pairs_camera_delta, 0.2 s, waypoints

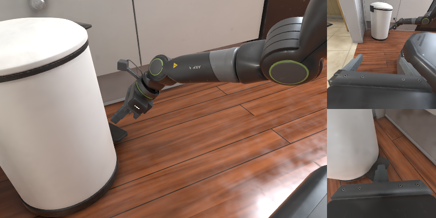R -138 27 695, -68 59 43, 2 -57 82, 0. L -67 307 -86, -20 -21 96, 97 -20 16, 110. Camera 488, -7 -82 -57

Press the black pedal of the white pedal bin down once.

R: position x=+0 y=+1 z=+0 rotation rx=+0.1 ry=+0.0 rz=-0.1 grip=+1 | L: position x=+0 y=+0 z=+0 rotation rx=+0.0 ry=-0.1 rz=+0.1
